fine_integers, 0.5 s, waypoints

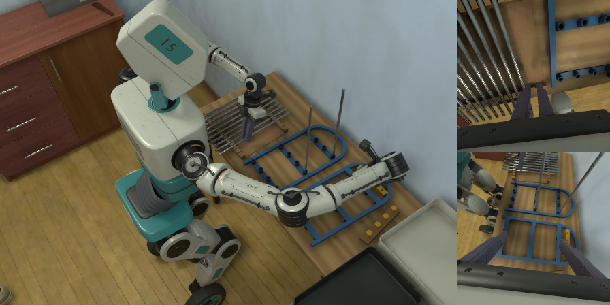R 477 -444 961, 2 54 -84, 100 -4 0, 128. L 374 22 793, -25 -6 -97, -3 -100 7, 15. Base. Camera -246 -1008 2189, 29 56 -78, 84 -54 -8
47675,-44406,96124,-19413,-18566,-5732,12800,37410,2176,79322,30544,-520,-3919,1493,0,0,0

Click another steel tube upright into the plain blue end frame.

47681,-44397,96129,-19413,-18567,-5729,12800,36060,5040,77864,30606,728,-6577,1493,2,7,1
